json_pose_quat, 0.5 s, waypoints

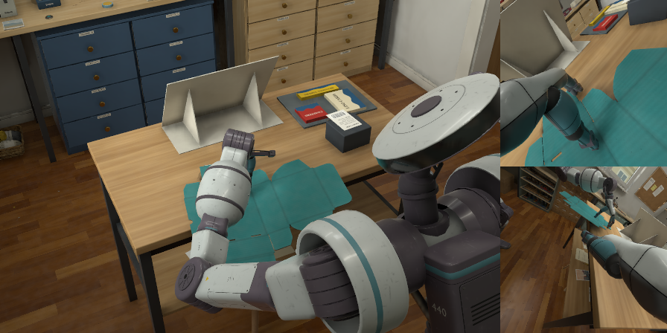R 620 -554 929, 2 8 -100, 27 96 9, 33, tips 73 128 92, 37 174 124, 6 190 126. L 842 25 879, 1 0 -100, -90 44 -1, 119, tips 21 11 152, 30 -130 154, 8 -130 155. Base. Camera -510 655 2101, 71 -34 -62, -45 -89 -2
{"right": {"position": [0.620, -0.554, 0.929], "rotation": [0.006, 0.136, 0.990, 0.042], "gripper": 0.033, "thumb": [0.073, 0.128, 0.092], "index": [0.037, 0.174, 0.124], "middle": [0.006, 0.190, 0.126]}, "left": {"position": [0.842, 0.025, 0.879], "rotation": [0.006, -0.531, 0.847, -0.003], "gripper": 0.119, "thumb": [0.021, 0.011, 0.152], "index": [0.030, -0.130, 0.154], "middle": [0.008, -0.130, 0.155]}, "base": [0.000, 0.000, 0.000]}

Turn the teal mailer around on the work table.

{"right": {"position": [0.621, -0.554, 0.928], "rotation": [0.005, 0.136, 0.990, 0.042], "gripper": 0.034, "thumb": [0.073, 0.128, 0.091], "index": [0.038, 0.177, 0.119], "middle": [0.006, 0.190, 0.125]}, "left": {"position": [0.855, 0.061, 0.869], "rotation": [-0.004, -0.683, 0.731, -0.013], "gripper": 0.106, "thumb": [0.023, 0.007, 0.153], "middle": [0.005, -0.127, 0.156]}}
